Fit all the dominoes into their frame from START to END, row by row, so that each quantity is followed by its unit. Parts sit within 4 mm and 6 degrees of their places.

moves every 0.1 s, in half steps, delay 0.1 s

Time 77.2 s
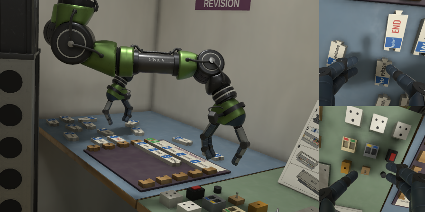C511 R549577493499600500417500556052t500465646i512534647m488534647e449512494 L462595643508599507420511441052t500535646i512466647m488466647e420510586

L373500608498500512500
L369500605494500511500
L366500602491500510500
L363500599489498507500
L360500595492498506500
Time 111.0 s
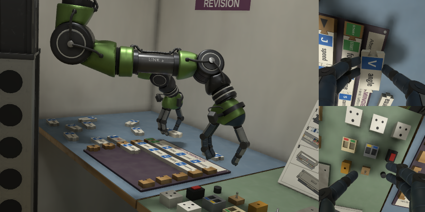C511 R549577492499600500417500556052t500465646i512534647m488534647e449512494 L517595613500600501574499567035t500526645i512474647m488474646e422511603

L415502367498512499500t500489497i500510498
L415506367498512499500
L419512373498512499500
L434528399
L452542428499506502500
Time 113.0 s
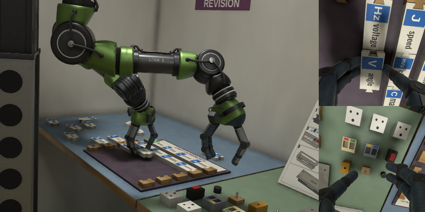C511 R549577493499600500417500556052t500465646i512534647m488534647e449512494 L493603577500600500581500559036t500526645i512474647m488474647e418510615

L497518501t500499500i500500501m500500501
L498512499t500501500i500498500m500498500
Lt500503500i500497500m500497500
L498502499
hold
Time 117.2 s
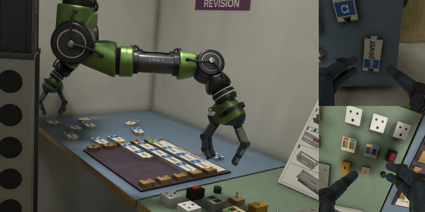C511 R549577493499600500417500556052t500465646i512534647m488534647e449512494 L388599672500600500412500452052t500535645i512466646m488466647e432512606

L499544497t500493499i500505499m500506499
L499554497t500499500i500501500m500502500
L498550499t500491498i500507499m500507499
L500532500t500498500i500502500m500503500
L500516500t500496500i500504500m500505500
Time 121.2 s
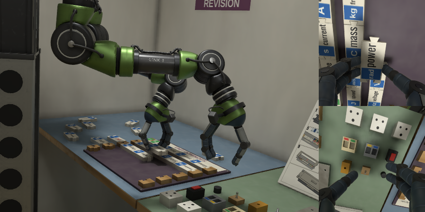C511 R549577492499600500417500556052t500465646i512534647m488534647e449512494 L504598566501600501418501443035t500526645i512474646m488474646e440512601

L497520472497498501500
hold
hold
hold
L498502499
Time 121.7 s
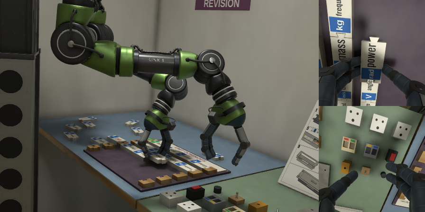C511 R549577492499600500417500556052t500465646i512534647m488534647e449512494 L504602560500600500418500442035t500526645i512474646m488474646e445511598

L498506499500502500500
L498508499
L498510499
L497514501
L497518501t500491498i500507499m500508498
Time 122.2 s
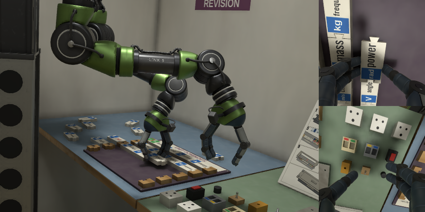C511 R549577492499600500417499556052t500465646i512534647m488534647e449512494 L504603560500600500418500443035t500526645i512474646m488474646e445511598

L497518501t500497499i500502499m500503499
L498514499t500501500i500499500m500499500
L498508499t500502500i500498500m500498500
L498504499
hold
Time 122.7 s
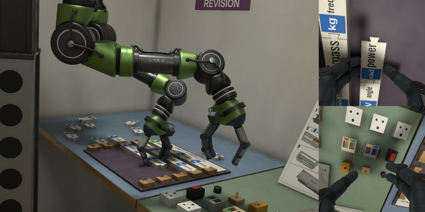C511 R549577492499600500417500556052t500465646i512534647m488534647e449512494 L504607560500600500418500443039t500528645i512472646m488472646e447511598

Li500499500
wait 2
L497478501i500499500m500499500
L495456503500504500500t500504500i500495500m500495500
L482438515499526496500t500506500i500495500m500494500
L465434531497552491500
L449452549497582482500
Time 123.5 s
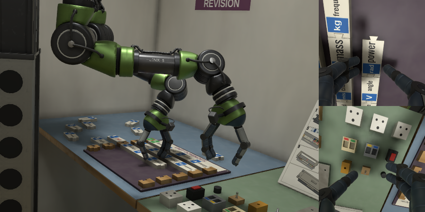C511 R549577492499600500417499556052t500465646i512534647m488534647e449512494 L503601561501600500416501446046t500531645i512468646m488468646e444512599

L437474559497602478500t500502500
L428490565502614480500
L425496568507618485500
L425498568513620492500
L425500570516620495500
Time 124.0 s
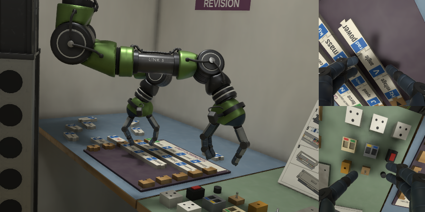C511 R549577492499600500417500556052t500465646i512534647m488534647e449512494 L491595572513599494402513515051t500535645i512467646m488466646e426512606

L425500568518622497500
L427500569518622502500
L428500567517622507500
L428500567517620512500
L427500569515620511500
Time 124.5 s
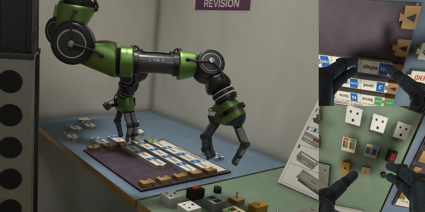C511 R549577492499600500417499556052t500465646i512534647m488534647e449512494 L476595587508600495451509587051t500535645i512467646m488466646e411508617

L429498570512620508500
L429498570507622504500
L427500569504620501500
L430502568502616501500
L434506561500608500500
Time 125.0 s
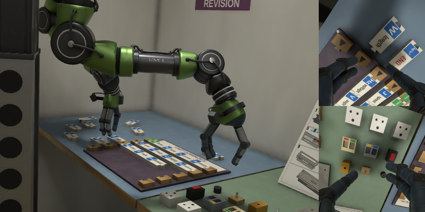C511 R549577493499600500417500556052t500465646i512534647m488534647e449512494 L461595602500600499537500593051t500535645i512467646m488466646e396498634

L450514545500582500500
L466524527501554498500e430468469
L484520512499526497500e453488457
L492512504
hold
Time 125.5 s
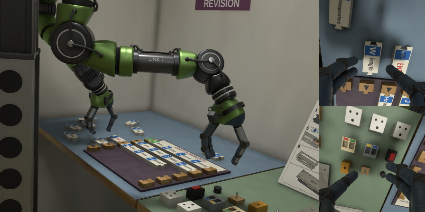C511 R548577493500600500417500556052t500465646i512534647m488534647e449512494 L451598611500600500581500559051t500535645i512467646m488466646e381488637

L500500500500500500500
L500500500
hold
hold
L500522500t500499500i500501500m500501500
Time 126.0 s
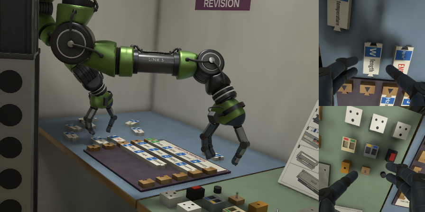C511 R549577493499600500417500556052t500465646i512534647m488534647e449512494 L451599611500600500582500558051t500535645i512467646m488466646e380488635

L500544500t500493500i500505500m500505500
L500556500t500499500i500501500m500501500
L498550499t500491499i500507499m500507499
L501532498t500498500i500503500m500503500
L500516500t500496501i500504501m500504501
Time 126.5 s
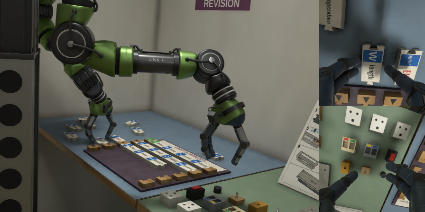C511 R549577493500600500417500556052t500465646i512534647m488534647e449512494 L451607611500600500582500558045t500531645i512470646m488469646e382491630

Lt500498501i500503501m500504501
Lt500498500i500502500m500502500
Lt500488496i500509497m500510497
L499496497t500479492i500516495m500516495
L501470496t500481493i500514496m500514496
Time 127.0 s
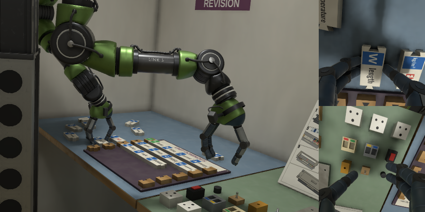C511 R549577493500600500417500556052t500465646i512534647m488534647e449512494 L451609611500600500582500558036t500527645i512473646m488473646e382492630

L509444490t500483494i500514496m500514496
L528436471t500484495
L548440450t500485496i500513497m500513497
L568454425
L587470406t500486496
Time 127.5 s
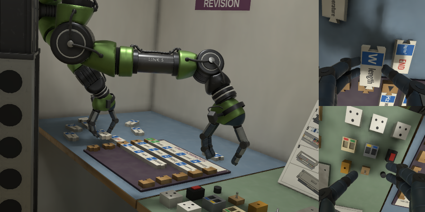C511 R548577493500600500417500556052t500465646i512534647m488534647e449512494 L455599607500600500582500558035t500525644i512474646m488474646e387491640

L598484391i500512497m500512497
L605492385t500487496
L607496383m500511497
L607498383i500511497
L609498384
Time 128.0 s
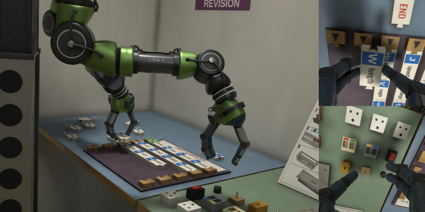C511 R549577493499600500417500556052t500465646i512534647m488534647e449512494 L475595586500600500582500558035t500525644i512474646m488474646e406504631

L608498386
L608498386t500488497
L607498385
L607500383
L607504385
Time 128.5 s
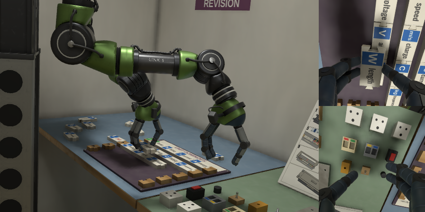C511 R549577493499600500417500556052t500465646i512534647m488534647e449512494 L499596561500600500582500558035t500526645i512474646m488474646e428512609

L593516400
L568532427
L539536456
L517524480
hold
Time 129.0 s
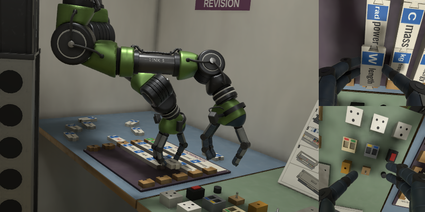C511 R549577492499600500417499556052t500465646i512534647m488534647e449512494 L517600542499600500581500558035t500526645i512474646m488474646e448510588

hold
L497500501
hold
L499500502
L498498506500498500500
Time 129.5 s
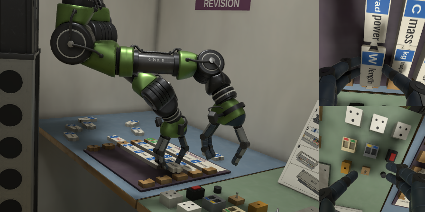C511 R549577492499600500417500556052t500465646i512534647m488534647e449512494 L518602541500600500582500558035t500526645i512474646m488474646e449510587

L495500509500496500500
L493502510
L494506506
L496508505
L499510502
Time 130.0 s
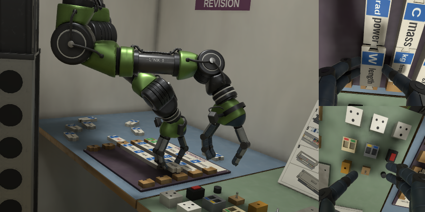C511 R549577492499600500417499556052t500465646i512534647m488534647e449512494 L517602542500600500581500559035t500526645i512474646m488474646e448510587

L499514502
L498516499t500491498i500508498m500508498
L497518501t500497499i500503499m500503499
L497514501t500501500i500499500m500499500
L497510501t500502500i500498500m500498500
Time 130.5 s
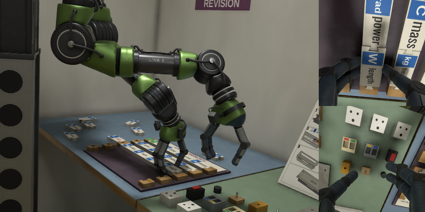C511 R549577492499600500417499556052t500465646i512534647m488534647e449512494 L517606542500600500581500559036t500526645i512474646m488473646e450509586

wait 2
Li500499500
Lm500499500
hold
L497488501
L497468501i500499500m500499500
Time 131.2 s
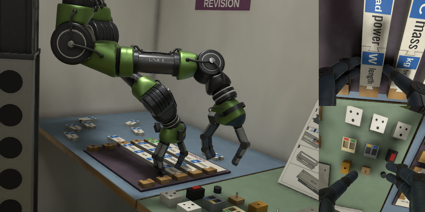C511 R549577492499600500417499556052t500465646i512534647m488534647e449512494 L517607542500600500581500559039t500528645i512472646m488472646e450509586

L492448518500492500500t500506500i500494500m500494500
L484434549500480500500i500495500m500495500
L473442590500464500500t500506500
L466462626500450500500t500503501
L458482648500440500500
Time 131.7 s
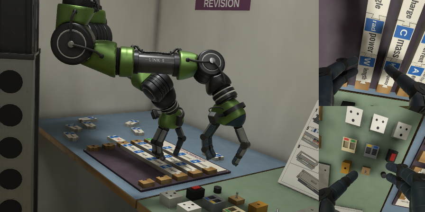C511 R549577492499600500417499556052t500465646i512534647m488534647e449512494 L515596552500600500572500570050t500534645i512467646m488467646e444511593

L457494660500434500500
L454498662502434501500
L454500662502434501500
L454500662502434501500
L454500662502432501500
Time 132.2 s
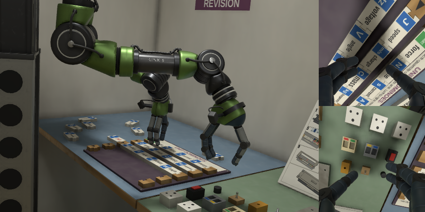C511 R549577493499600500417499556052t500465646i512534647m488534647e449512494 L506595585500600499532501595051t500535646i512467646m488467646e429512605

L454500662503432499500
L454500662504434499500
L454500662504434499500
L454500662504434501500
L456500662502432501500
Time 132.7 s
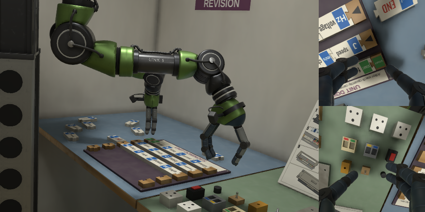C511 R549577493499600500417500556052t500465646i512534647m488534647e449512494 L497595619500600499484501599051t500535646i512467646m488467646e418511604

L455500664502432501500
L455498664504434501500
L453500664504434501500
L453498664504434501500
L453500664504432501500
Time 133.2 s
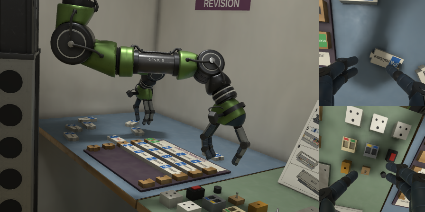C511 R549577492499600500417499556052t500465646i512534647m488534647e449512494 L489595650501600498443502582051t500535646i512467646m488467646e426512599

L453500664503434503500
L453500664501434503500
L458506648501440503500
L465518621502450501500
L475522582504466501500
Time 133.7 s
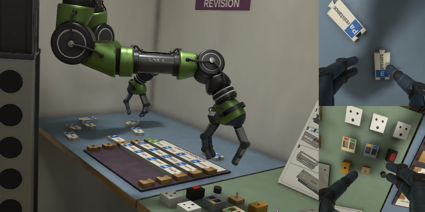C511 R549577493499600500417500556052t500465646i512534647m488534647e449512494 L479596687501600499410501543051t500535646i512467646m488467646e443511614

L486516544
hold
hold
L498498499500500500500
hold
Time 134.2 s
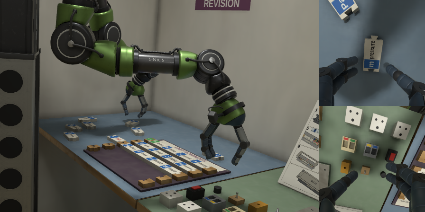C511 R549577493499600500417500556052t500465646i512534647m488534647e449512494 L477599695500600500406500533051t500535646i512467646m488467646e448509624

hold
L498520499t500499500
L498542499t500495499i500503500m500503500
L499552497t500496500m500503501
L499548497t500494499i500504500m500504500
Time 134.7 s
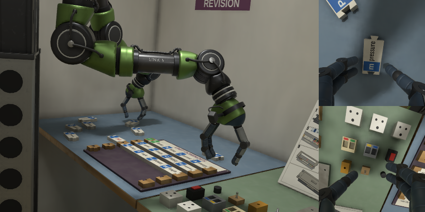C511 R549577493499600500417500556052t500465646i512534647m488534647e449512494 L477603695500600500406500533048t500533645i512468646m488468646e449508625

L498530499t500486496i500511498m500511498
Lt500495500i500504500m500505500
L498504499t500502501i500500501m500500501
Lt500493499i500506499m500506499
Lt500482494i500514497m500514496
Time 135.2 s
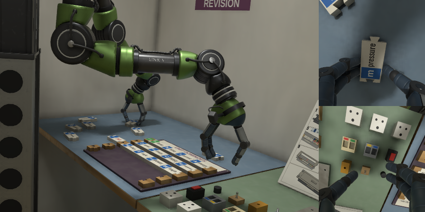C511 R549577493499600500417500556052t500465646i512534647m488534647e449512494 L477609695500600500406500533039t500528645i512472646m488472647e452507629

L499494497t500477491i500517495m500518495
L498468493500498500500t500481493i500515496m500515496
L498440480500496500500t500482494m500516496
L494428439500484500500t500483495m500515496
L490434389500474500500t500484495i500514496
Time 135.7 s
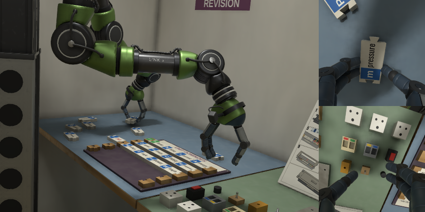C511 R549577493499600500417500556052t500465646i512534647m488534647e449512494 L477603693500600500405500532034t500524644i512473646m488473646e450508626

L486454348500464500500m500514496
L485474331501460498500t500485496i500513497
L483490324503456497500m500514497
L484496322504456493500m500513497
L482498322503456490500
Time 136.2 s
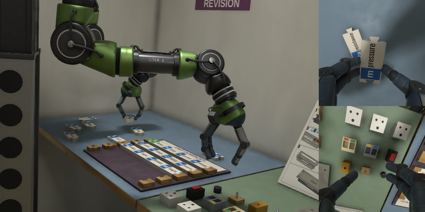C511 R549577492499600500417500556052t500465646i512534647m488534647e449512494 L475595662501600502400501505035t500525644i512473646m488473646e435512604

L482500322502456488500t500486496i500512497
L482500322497456489500m500512497
L482500322493456489500t500487496i500511497
L481500324490456493500
L481500324486456498500
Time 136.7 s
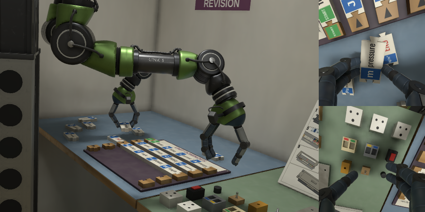C511 R549577492499600500417500556052t500465646i512534647m488534647e449512494 L472595624508600505404509474035t500525645i512473646m488473646e413509592

L483502324486456504500
L483508331487458513500
L485526358491464514500m500511497
L486542395494472511500
L491538436
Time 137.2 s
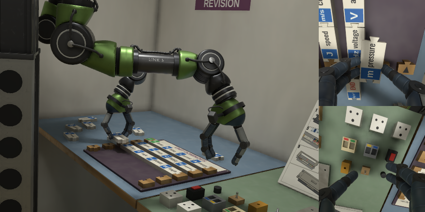C511 R549577493499600500417500556052t500465646i512534647m488534647e449512494 L469598590502600502416503446035t500525645i512473646m488473646e404507604

L493522468495492503500
hold
hold
hold
hold
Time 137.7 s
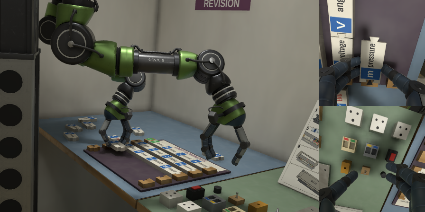C511 R549577493499600500417500556052t500465646i512534647m488534647e449512494 L468602584500600500418500442035t500525645i512473646m488473646e406508607

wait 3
L498502499
L498506499
L498508499
L500510500
L500512500
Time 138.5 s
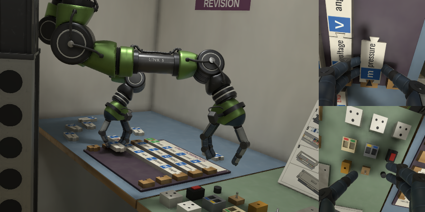C511 R549577493499600500417500556052t500465646i512534647m488534647e449512494 L468603584500600500418500442035t500525645i512473646m488473646e407508607

L500516500t500490497i500508498m500509498
L498518499t500497499i500503499m500503499
L498516499t500501500i500499500m500499500
Lt500502500i500498500m500498500
Lt500501500
